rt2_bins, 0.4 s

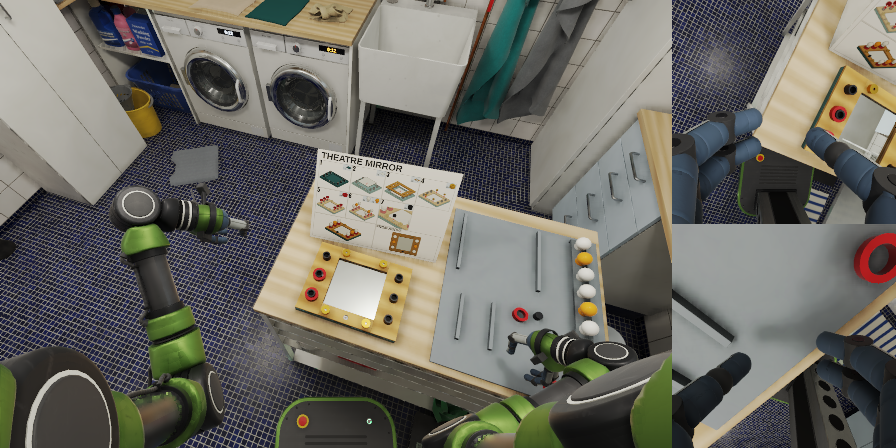R 257 -465 85, -4 6 -100, -86 -51 1, 48, tips 0 -33 145, 12 32 146, -12 32 147. L 510 249 287, 28 -19 -94, 5 -98 21, 32, tips 0 25 146, 12 -24 147, -12 -24 146. Base. Head 0 57. Camera 102 0 967, 54 0 -84, 0 -100 0

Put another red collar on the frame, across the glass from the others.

0 101 75 116 120 123 119 158 128 128 128 128 128 128 128 128 128 128 128 128 128 128 128 191 128 128 128 128 128 128 128 128 128 128 128 128 128 128
